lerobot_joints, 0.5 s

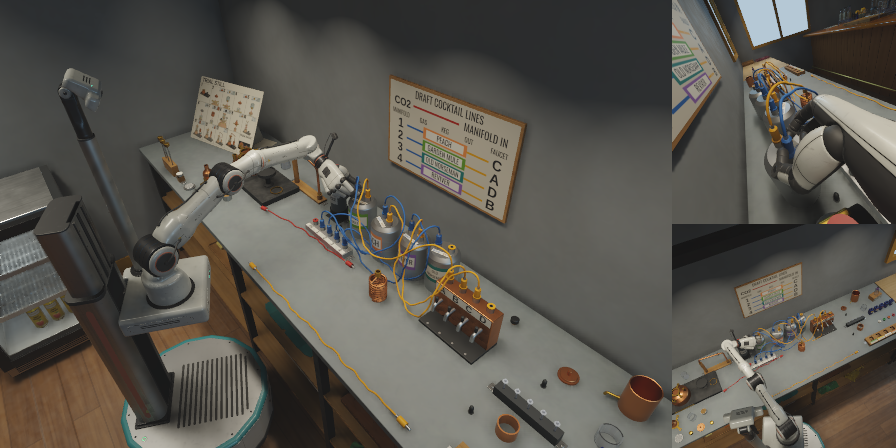R joints -36 61 42 -94 104 131, 836 264 993, 75 -17 -64, -19 -98 5, 0, tips 26 52 152, 27 81 156, 9 64 89, -14 61 79, -31 60 72. Torso joints 465. Base. Camera 491 -1254 2029, 12 78 -61, 98 -19 -6
{"j1.pos": -36.5, "j2.pos": 61.0, "j3.pos": 41.6, "j4.pos": -94.0, "j5.pos": 104.3, "j6.pos": 130.8, "grip.pos": 0, "thumb_x.pos": 26.5, "thumb_y.pos": 52.1, "thumb_z.pos": 152.4, "index_x.pos": 26.6, "index_y.pos": 81.0, "index_z.pos": 155.5, "middle_x.pos": 9.1, "middle_y.pos": 64.1, "middle_z.pos": 88.9, "ring_x.pos": -14.3, "ring_y.pos": 61.0, "ring_z.pos": 79.3, "little_x.pos": -31.2, "little_y.pos": 59.6, "little_z.pos": 72.0, "t1.pos": 464.8, "forward.pos": 0.0, "left.pos": 0.0, "turn_left.pos": 0.0}

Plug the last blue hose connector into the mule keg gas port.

{"j1.pos": -36.9, "j2.pos": 60.0, "j3.pos": 43.4, "j4.pos": -94.0, "j5.pos": 104.2, "j6.pos": 131.9, "grip.pos": 4, "thumb_x.pos": 26.6, "thumb_y.pos": 47.7, "thumb_z.pos": 152.0, "index_x.pos": 25.6, "index_y.pos": 85.1, "index_z.pos": 155.2, "middle_x.pos": 9.2, "middle_y.pos": 63.3, "middle_z.pos": 89.2, "ring_x.pos": -14.9, "ring_y.pos": 60.9, "ring_z.pos": 78.5, "little_x.pos": -30.5, "little_y.pos": 59.5, "little_z.pos": 72.0, "t1.pos": 464.9, "forward.pos": 0.2, "left.pos": -0.1, "turn_left.pos": 0.0}
